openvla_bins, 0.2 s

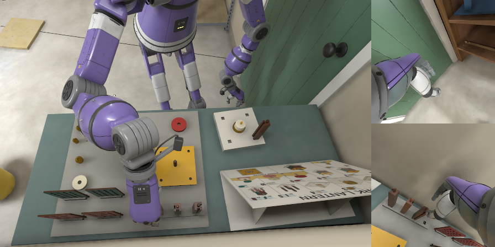R -75 209 528, -2 47 88, 7 88 -47, 19, tips 15 23 124, 15 70 126, 6 44 74, -10 40 66. L 295 -125 1317, -10 44 89, -96 -26 2, 40, tips 15 -19 124, 21 -74 125, 4 -74 125, -12 -75 122. Base. Camera 1572, 2 -46 -89

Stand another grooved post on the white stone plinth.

128 132 138 129 127 129 48 128 129 128 128 128 128 128 128 128 128 128 128 128 128 128 128 128 128 107 128 128 128 128 128 128 128 128 128 128 128 128 128 128 128
